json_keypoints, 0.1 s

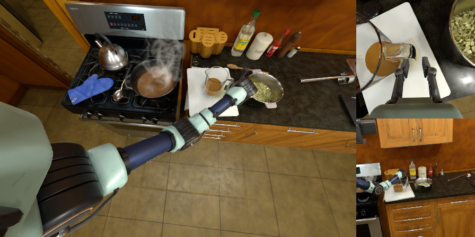R 453 511 92, 10 58 -81, 97 -25 -6, 32. Base. Head 96 68. Camera 194 57 680, -4 37 -93, 99 10 0
{"arm": {"points": [441.2, 441.3, 189.2, 428.1, 517.2, 93.7, 478.0, 504.2, 90.5]}, "base": [0.0, 0.0, 0.000], "head": [1.676, 1.188]}

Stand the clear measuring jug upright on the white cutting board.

{"arm": {"points": [436.9, 409.7, 213.3, 423.4, 485.5, 117.7, 473.3, 472.6, 114.4]}, "base": [0.2, 0.1, 0.000], "head": [1.675, 1.187]}
